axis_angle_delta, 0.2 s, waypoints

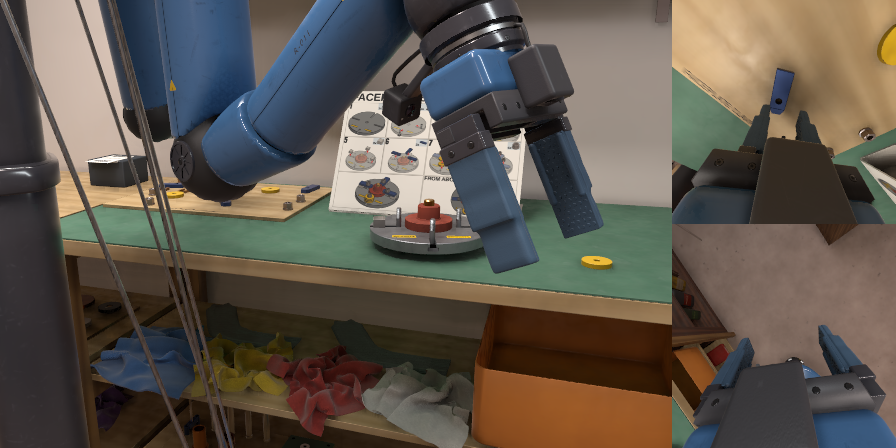R 196 -575 225, 14 -43 -89, -95 -31 0, 94. L 340 502 54, 0 -2 -100, 99 -17 0, 39. Base. Camera -117 -852 337, 46 85 -26, 88 -48 -1

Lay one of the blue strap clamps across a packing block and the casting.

right position: 0.0 0.0 0.0
left position: -0.6 1.7 -0.3; rotation: 0.31 -0.05 -0.95 2.5
base: 0.0 0.0 0.0
